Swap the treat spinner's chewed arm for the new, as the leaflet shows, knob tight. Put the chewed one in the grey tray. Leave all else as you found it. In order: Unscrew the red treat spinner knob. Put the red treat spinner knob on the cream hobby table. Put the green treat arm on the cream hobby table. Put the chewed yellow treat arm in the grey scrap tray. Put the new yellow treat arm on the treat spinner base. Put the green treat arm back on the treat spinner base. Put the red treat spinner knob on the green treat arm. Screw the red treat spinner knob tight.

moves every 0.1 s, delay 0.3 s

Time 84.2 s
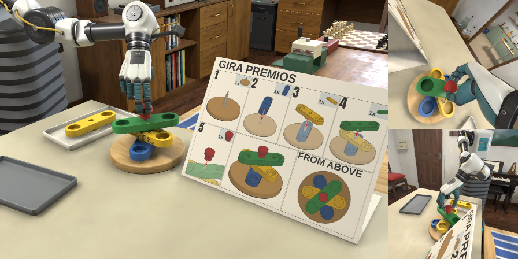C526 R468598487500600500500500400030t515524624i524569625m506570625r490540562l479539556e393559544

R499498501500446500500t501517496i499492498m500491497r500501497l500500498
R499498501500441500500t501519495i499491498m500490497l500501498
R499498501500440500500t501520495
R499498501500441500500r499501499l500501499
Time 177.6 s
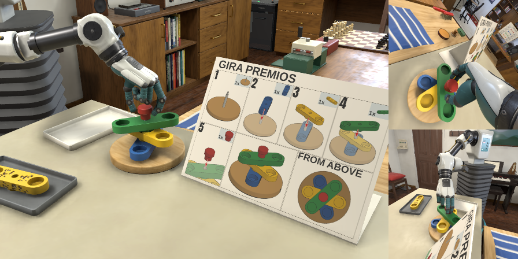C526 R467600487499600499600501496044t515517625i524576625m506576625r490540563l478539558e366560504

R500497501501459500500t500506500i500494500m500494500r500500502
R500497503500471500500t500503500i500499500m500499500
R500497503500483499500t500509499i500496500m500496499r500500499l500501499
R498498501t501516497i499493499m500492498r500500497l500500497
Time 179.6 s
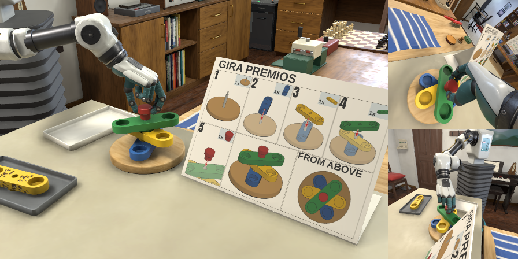C526 R468600487500600500596500471030t515525624i524570625m506570625r490542556l478541551e366565507

R499498501499560501500
R499498501499560501500
R499498501500560501500
R499498501500551501500
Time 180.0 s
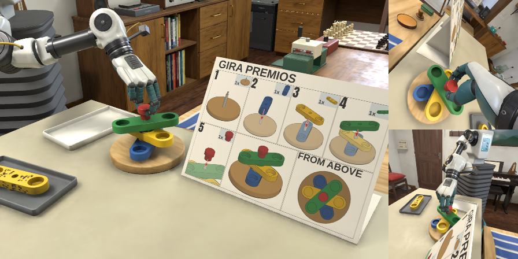C526 R468600487501600501557500418030t516525624i524570625m506569625r490542556l478542551e378573525

R499498501499531501500
R498498501499504501500t501511498i499495499m500495499
R498498500500474500500t500501500i500499500m500499500
R498498500501452500500t500498500i500502500m500502500
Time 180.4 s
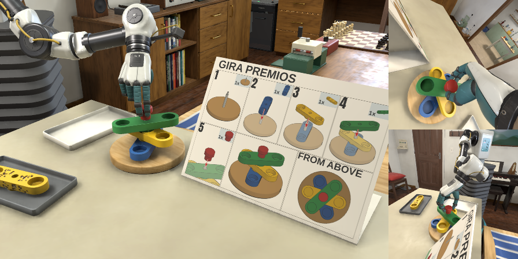C526 R468600487501600500485500401030t516525624i524570625m506569625r490542556l478542551e396566538

R498498500500442500500t500497500i500504500m500504500
R499498501500440500500t499495500i500506500m500506500r500499502l500499501
R500498502500440500500t499495500i500504500r500499504l500499504
R500498502500440500500t499497500l500499503
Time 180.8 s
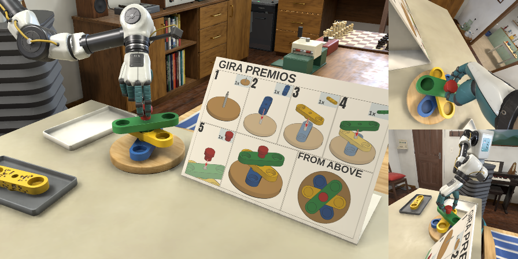C526 R468600487500600500524500403034t517522625i524571626m506571625r490542556l478542551e382573529

R499498502501445500500r500499506l501499505
R499497502501449499500t499501500
R500497502501452499500r500499505l500501503
R500497501501456499500r500500502l500500502
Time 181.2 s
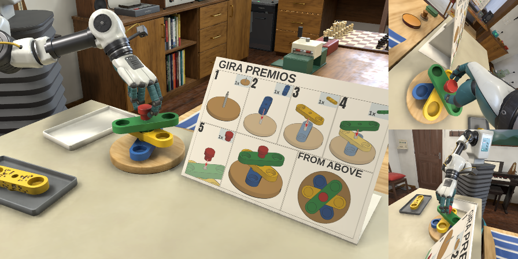C526 R467600487499600499588500452044t516517625i524576626m506576625r490541560l478540554e367567510

R500497500501458499500r500500502
R499497500501458500500
R500497501501457500500l501500501
R500497502501461500500t500506500i500491500m500492501l501499501
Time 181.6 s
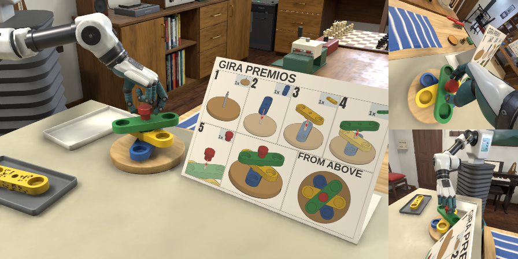C526 R467600487500600499599501514043t515518625i524576625m506576625r490540565l478540558e368558503

R500497503500473499500i500489500m500489501
R499498503500486499500t500505500i500494500m500495500
R497498501500495500500
Rt500511498i499496499m500497498r500500498l500501499
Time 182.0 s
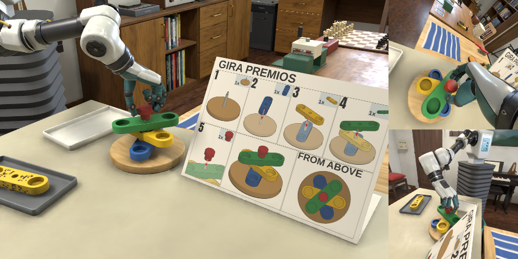C526 R468600487500600500575500566033t515522625i524570626m506570626r490540566l479539560e382553508

R498498501t501518495i499491497m500492497r500500497l500500497
Rt502521494i499489497m500490496r500500497l501500497
Rt501519495r500500497l501500497
R498498501499512500500t501520494i498488497m500489496r500500497
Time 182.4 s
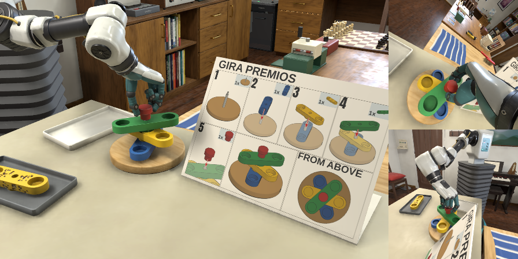C526 R468600487500600500572500570032t515523625i524569626m506570626r490540565l479539559e383553508

R498498501499528500500m500489497r500500497l500500498
R498498500500539500500r500500497l500500498
R498498500500542499500
R499498501500543499500t503520495r500501497l500501498
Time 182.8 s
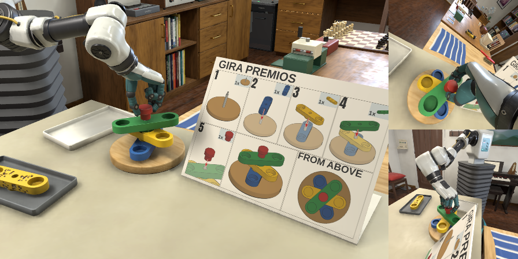C526 R468600487500600499579501561030t515524624i524568625m506569625r490540561l479539555e377555506

R499498501500544499500
R499498501500545500500
R499498501500547500500r500501499l500501499
R499498501499551500500
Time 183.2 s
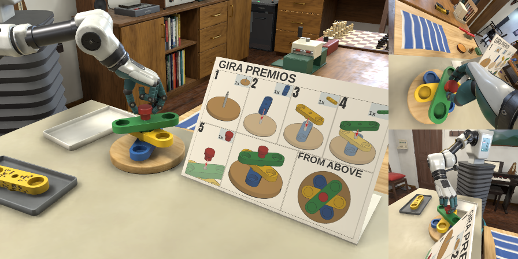C526 R468600487500600500600500508030t514524624i524569625m506569625r490540558l479540553e365560504

R499498501499556500500
R498498501499559501500r499501499l500501499
R498498501500560501500
R499498501500560501500
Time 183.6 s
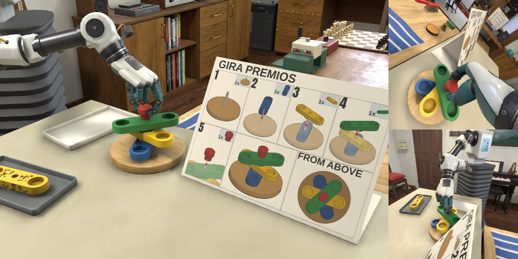C526 R468600487501600500583500444030t515524624i524569625m506569625r490541557l478541552e370571516

R498498501500560501500
R498498502499547501500
R498497502499528501500t502520495i498490498m500491497r500501500
R498497502500497501500t501510498i499495499m500495499
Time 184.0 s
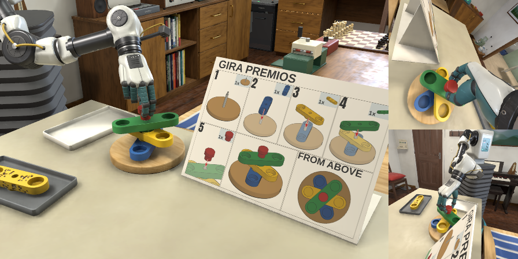C526 R468600487501600501514501401030t515523624i524568625m506568625r490542556l478542551e390570534

R498498501500468501500t500499500i500500499m499500500r500499500
R498498501500449500500t499497500i500502500m500502500r500499500
R498498501500443500500t499496500i500504500m500504500
R499498501500440500500t499494500i500506500m501507500r500499502l500499502
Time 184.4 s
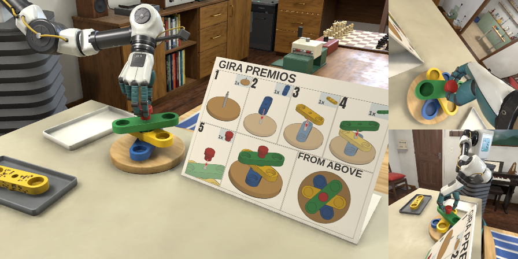C526 R468600487500600500491500400031t516523624i524569626m506569626r490543556l478542551e391569535

R500498502500440500500t500497500i500506500r500499503l500499503
R500498502500442499500t500499500i500503500r500499507l501498506
R500497502501446499500l501499504
R500497501501449499500i500499500r500500504l500500503
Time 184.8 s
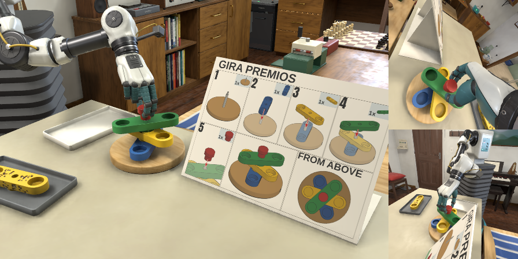C526 R467600487499600499565500424042t515517625i524575626m506575626r490541557l478541552e372572518

R500496501501453499500r500500502l500500502
R500497500501457499500m500499500r500500502
R500497500501459500500r500500502
R500497500501459500500l500500501
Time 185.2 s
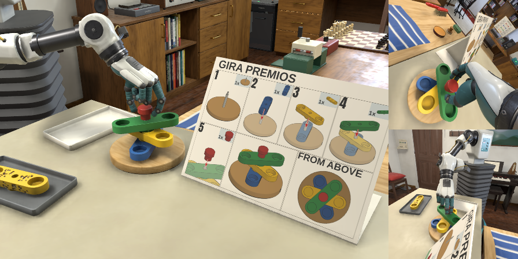C526 R467601487500600499599500488044t515517625i524576626m507576626r490540564l478540557e365561504

R500497501500458500500
R500497502500463499500t500511500i500494500m500494500l501499501
R499497502501475499500
R498498502500488500500t500505500i500494500m500494500
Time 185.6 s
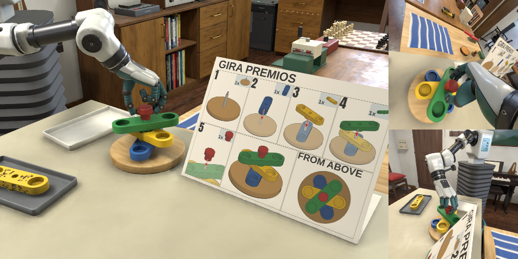C526 R467600487500600500589501545043t515517625i524576626m507576626r490540566l478540559e375556505

Rt499499500i500494500m500499500
Rt500508498i499496499m500496498
R498498501500500500500t500517496i499495498m499493497r500500497l500500498
Rt501521495i499493498m499491497
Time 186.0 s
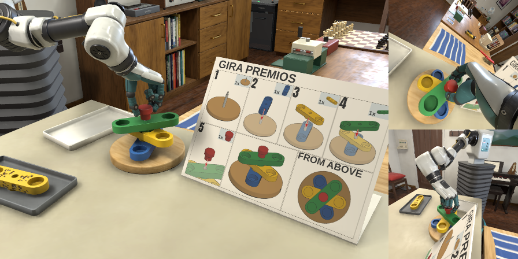C526 R468600487500600500572500570033t516522625i524570626m507571626r490540566l479539559e383553508

R499498501500502500500t501516496i499494499m500493498r500500497l501500497
R499498500500515500500r500500497
R499498500499531500500r500500497l501501498
R498498501499540500500t500518495i499493498m500492497r500500497l500500498
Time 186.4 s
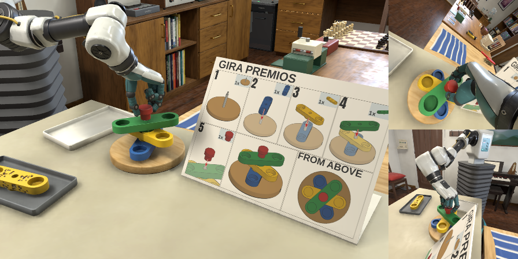C526 R468600487500600500572500570031t516524625i524569625m506570625r490540563l479539557e383553508

R499498501500543499500t500519495i499491498m499490497r500500497l500500498
R499498501501543499500t501521494i499490497l500500498
R499498501500543499500r500501498l500501498
R500498501500545500500m500489496r500501498l500501498
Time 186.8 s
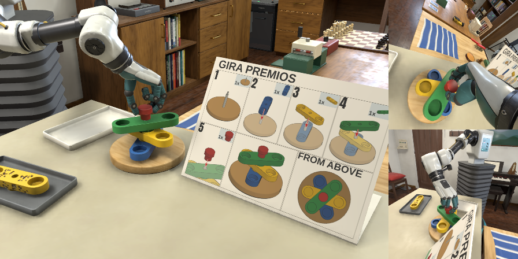C526 R467600487499600499594501534031t515525624i524570625m507571625r490540560l479539555e369558503

R500498501500548500500
R500498501500552500500
R499498500499556500500i498491498r499501499l500501499
R499498500499559500500
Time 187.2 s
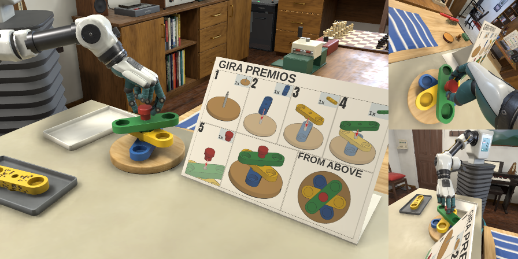C526 R468600487500600501594500465030t515525624i525569625m506570625r490541557l479540552e366566509

R499498500499560501500
R499498500499560501500r500502499
R498498500499558501500
R498497501499543500500
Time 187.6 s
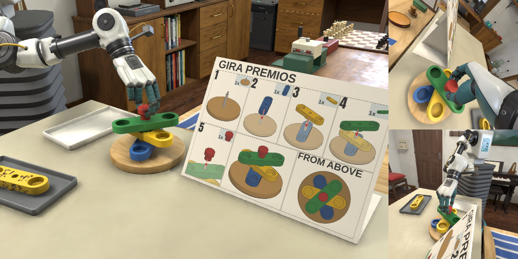C526 R468600487501600501549500413030t515525624i524569625m506570625r490541556l478541551e381573528

R498497501499521500500t502518495i498492498m500491497
R497498500500491500500t501507498i499497499m500496499
R497498500500464500500t500499500i500501500m500501500
R498498500500447500500t499498500i501503500m500503500
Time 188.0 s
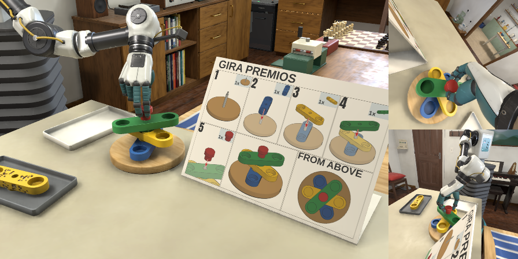C526 R468600487500600500483500401030t515525624i524569625m506570625r490543556l478541551e396566538

R499498501500441500500t498496500i500505500m500505500
R500498501500439500500t498495500i500505500m500505500r500500503l500500502
R500498502500438499500m500503500r500499504l500499503
R500497503500442499500t500498500r500496505l501498506
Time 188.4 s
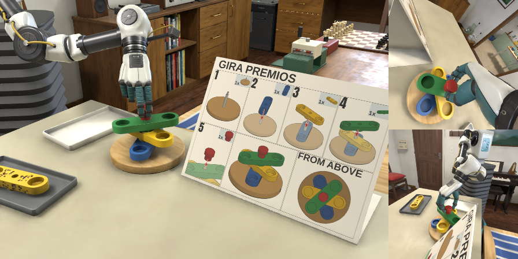C526 R467601487500600500541500409037t516521625i524573625m506573625r490543556l478541551e381573527

R499496503500446499500r500498505l500499504
R500496503501449499500r500500504l500500503
R500497502501454499500r500501503l500500502
R500497502501457499500r500500502
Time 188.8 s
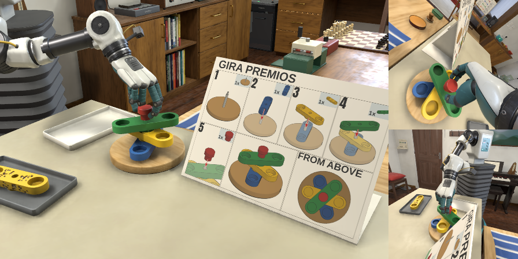C526 R467601487499600499591500458044t515517625i524576625m506576625r490540561l478540556e366566509

R500497501501457499500r500500502l501500501
R500496501501457499500l501500501
R500497502501458499500t500502500i499499500m500499500r500500501l501499501
R500497503501466499500t500511500i499489500m500490500
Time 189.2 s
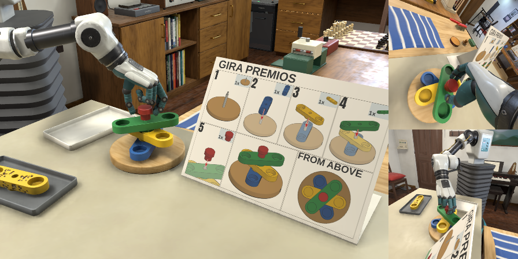C526 R467601487499600499598501520044t515517624i524576625m506576625r490541565l478540558e369558503

R500497503500479499500t500506499i499498500m500498500
R499497502499490500500t500504500i500496500m500496500
Rt500505499i500498499m500498499
Rt500512498i500493499m500493499r500500498l500501498
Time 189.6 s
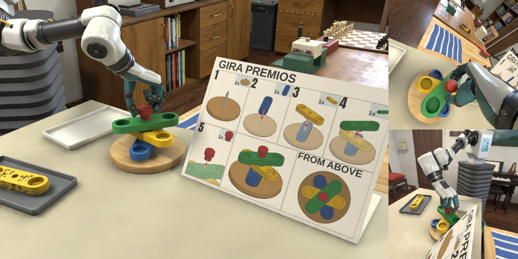C526 R468600487501600500574499567033t516522625i523570626m506571625r490541566l479539559e382553508

R498498501500500500500t501520495i499491498m500491497r500500497l500500497
Rt501521494i499490498m500491497r500500497l501500497
R498498501500504500500t501521494i499490498m499490497r500500497l501500498
R499498500500519500500r500500497l501501498
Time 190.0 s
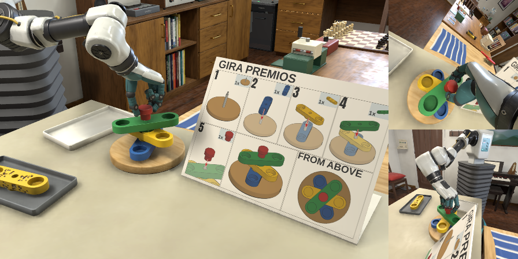C526 R468600487500600500572500570031t516523624i524569625m506570625r490540565l479539558e383553508

R499498500500533500500r500500497l500500498
R498498501499540500500r500500497l500500498
R499498501500543499500
R499498501500543499500r500501497l500501498
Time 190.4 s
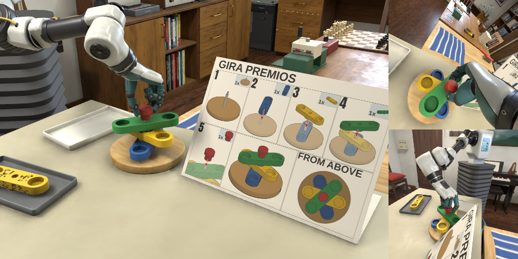C526 R468600487500600500582500557030t516524624i524569625m506569625r490540561l479540555e376556505

R499498501500544499500
R499498501500545500500
R499498501500548500500
R499498501500553500500i498489497r499501499l500501499
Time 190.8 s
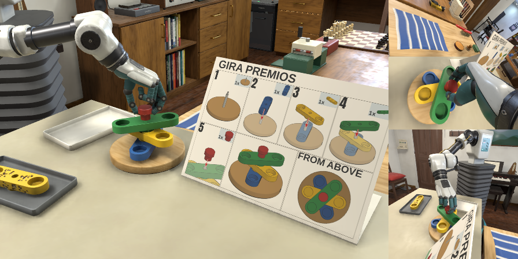C526 R468600487500600500600500502030t515525624i524569625m506570625r490541558l479540552e365561504

R499498501499557500500
R499498500499559501500
R499498500500559501500
R498498501500560501500
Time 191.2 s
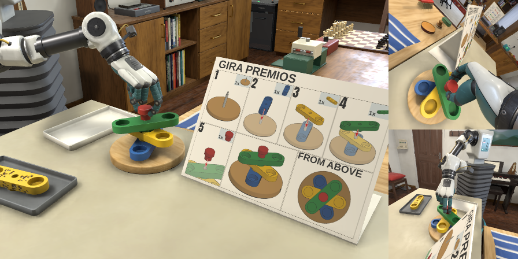C526 R468600487501600501578500437030t515525624i524569625m506570626r490542556l478541551e372572518

R498498501499557501500
R498498501499540501500
Rt501515496i499492498m500493497r500501500
R498498501500485500500t501505499i500497499m500497499
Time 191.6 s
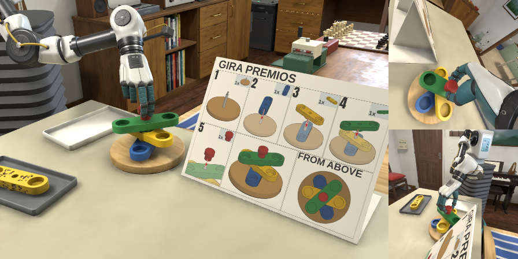C526 R468601487501600501507501400030t516524624i524569625m506569625r490542556l478541551e392569536

R498498501500459500500t500499500i500501500m500501500r500499500
R498498500500444500500t500497500i500503500m500503500r500499500
R498498500500441500500t499496500i500505500m500505500
R499498501500440500500t498495500i500505500m500506500r500500503l500500503
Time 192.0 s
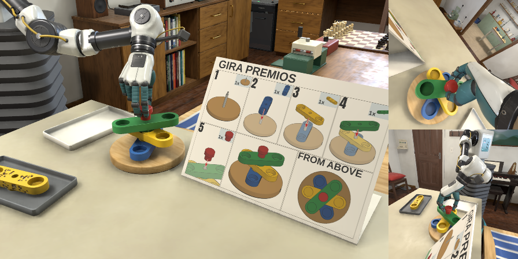C526 R468601487500600500497500400032t517523624i524570625m506570625r490542556l478541551e390570534

R500498502500439499500t499497500i500503500m500504500r500499504l500499503
R501497502501443499500r500499507l501498506
R500496502501447499500
R500496502501451499500r500500504l500500503
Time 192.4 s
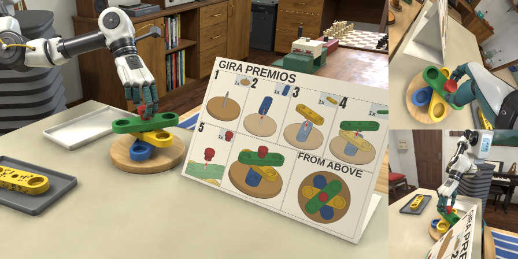C526 R467601487499600499578500437043t515518624i524576625m506576625r490541559l478541553e371571516

R500497502501455499500r500500502l500500502
R500497501501457499500r500500502
R500497500501458499500
R500497500500458499500l500500501
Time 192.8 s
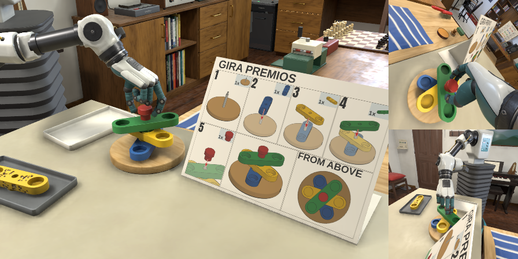C526 R467601487499600499600501494043t515518624i524576625m506576625r490540564l478540558e366561504

R500497501501458499500t500504500i500497500m501496500
R500497503501468500500t500505500i500495500m501495500
R500496503500481500500t500507499i500497500m500497499r500500499l501500499
Rt500504500i500495500m500495500r500500501l501500500
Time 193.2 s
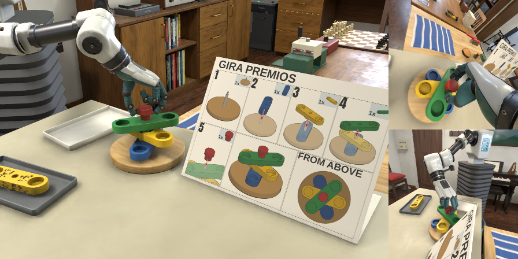C526 R467601487500600499583500556042t515518624i524575625m506575625r490540566l478539559e377555506

R498497501500498499500t499499500i500495500m500495500r500500501
Ri500495500
R498498501500500500500t500506499i500498499m500499499r500500499
Rt501514497i499495498m500496498r500500497l500500498
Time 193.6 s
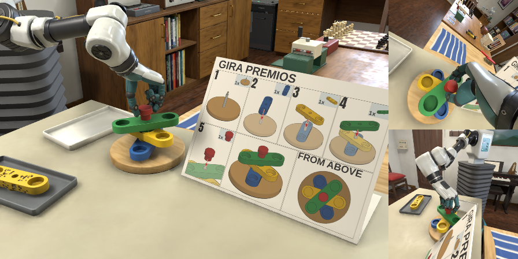C526 R468601487500600500572500569034t516522624i524570625m506570625r490540566l479539559e383553508

R498498500499506500500t501522494i499491497m499491496
R498498500499522500500t502529491i498486496m499487495r500500497l500500497
R498498500500536500500r500500497
R498498501500541500500i498485496m500486495r500500497l501501498
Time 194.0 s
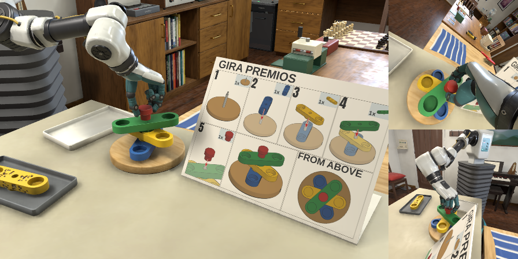C526 R468601487500600500572500569031t515523624i524569625m506569625r490540565l479539558e382553508

R499498501500542499500r500500497l501501498
R499498501500543499500r500500497l500501498
R499498501500545499500
R499498501500546500500r500501497l500500498
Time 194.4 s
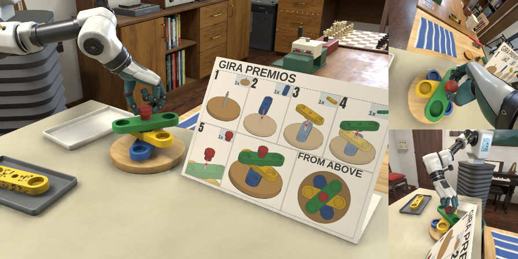C526 R468601487500600500596500529030t514525624i524569625m506569625r490540561l479540555e368558503

R499498501500549500500
R499498501500554500500t504527491l500501498
R499498501499558500500
R499498501499559501500r500501499l500501499
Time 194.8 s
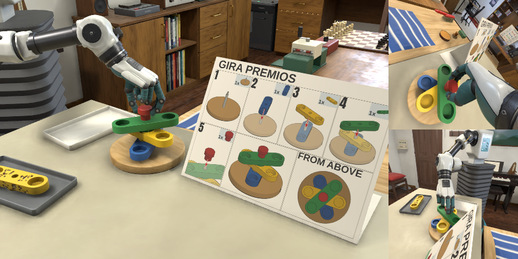C526 R468601487500600500594500467030t515525624i524569625m507569625r490541558l479541553e367567510

R499498501500560501500
R499498501500560501500
R498498501499554501500t503528491r499502499
R498498502499535501500
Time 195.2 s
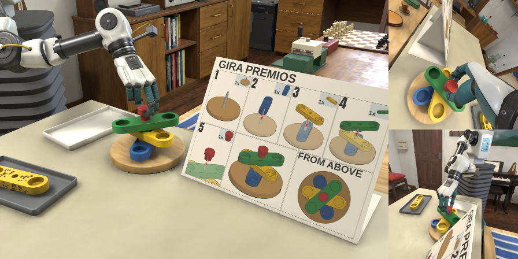C526 R468601487501600501542500409030t515524624i524569625m507569625r490542556l478542551e383573529

R498498501499510500500t502519495i498490498m499491497r500501500
R498498501500479500500t500504499i500498499m500498499r501499500
R498498501500456500500t500498500i500501500m500501500
R498498501500444500500t499497500i500503500m501504500r500499500
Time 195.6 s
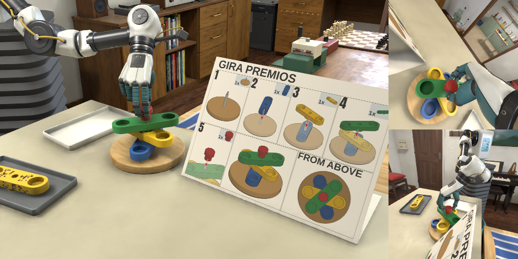C526 R468601487500600500482500402030t515524624i524569625m507569625r490543556l478542551e396567538

R499498501500441500500t499494500i500505500m500506500r500499501l500499501
R500498501500439500500i500506500m500506500r500497503l500498504
R500498501500440500500i499503500m500503500r500499506l500499503
R500497502501444500500t500499500r499499505l501499506
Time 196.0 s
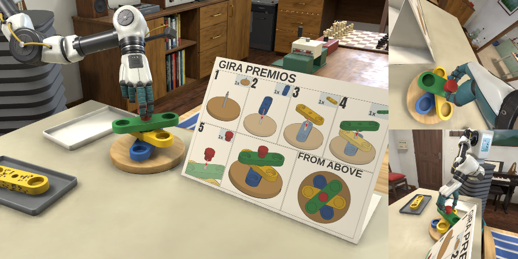C526 R467601487500600500540500408036t516521624i524572625m507572625r491542556l478542551e378573525

R500497502501448499500l501499504
R500497501501452499500t500501500r500500502l501499504
R499497501501456499500r500500502l500500502
R500497501501458499500r500500502
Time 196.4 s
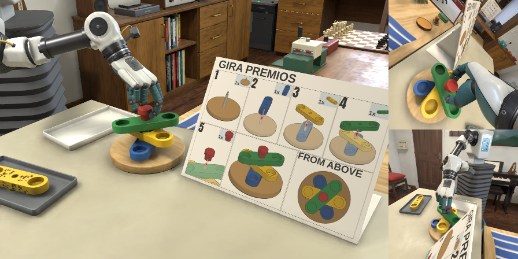C526 R467601487499600499594501465044t515517624i524576625m507576625r490540562l479540557e366565508

R500497500501458499500r500500502
R500497500501458500500
R500497501501460500500t500505500i500495500m500495500
R500497503500471499500t500512500i500488500m500489500
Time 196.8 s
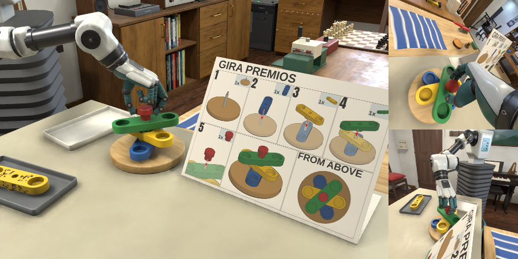C526 R467601487500600499597501526043t515518624i523576625m507576625r490540564l478539559e370557504

R499497503500484499500i500489500m500489500r500500501
R498497502500493500500t500504499i500499499m499500499
Rt501516496i499496498m499497498r500501498l500500498
R498498501t502527491i498490497m499491496r500500497l501500497
